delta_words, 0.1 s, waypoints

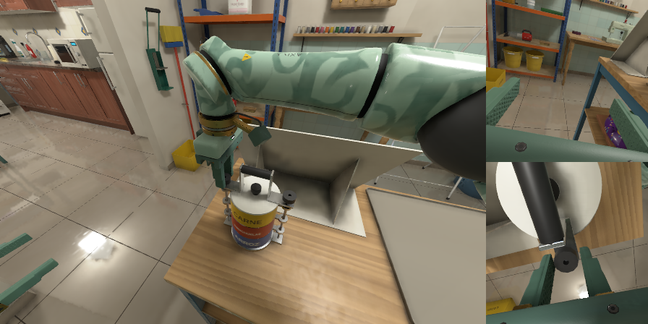R -42 256 271, 0 100 0, -36 0 -93, 32. L -451 370 154, 44 7 90, 90 2 -44, 110. Base. Head 18 38. Camera 446, 0 62 78, 100 0 0

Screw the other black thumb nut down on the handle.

R right 0 ccw 51 L right 1 down 1 tipaway 0 B500500500 E498500
